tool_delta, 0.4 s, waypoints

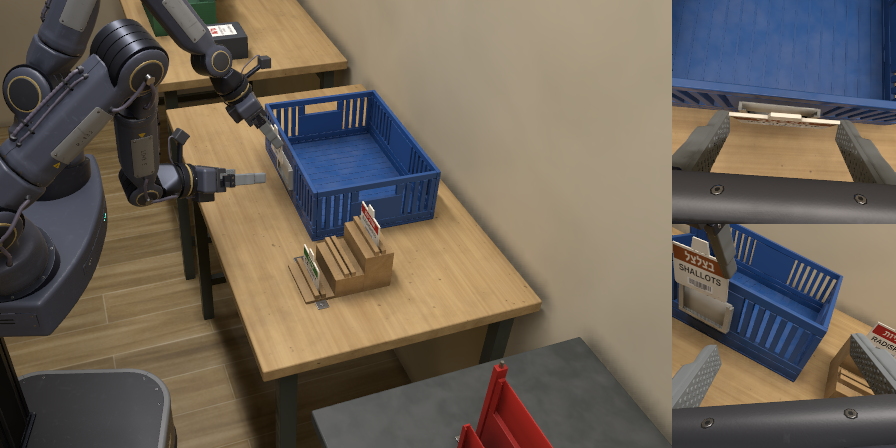R -150 846 1219, 80 26 54, 60 -42 -68, 109. L -108 855 1408, 54 83 12, 33 -8 -94, 89. Base. Camera 1024, 3 62 78, 100 -5 0

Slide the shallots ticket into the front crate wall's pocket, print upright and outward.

R499500500 L509500506500500501498 B501500500
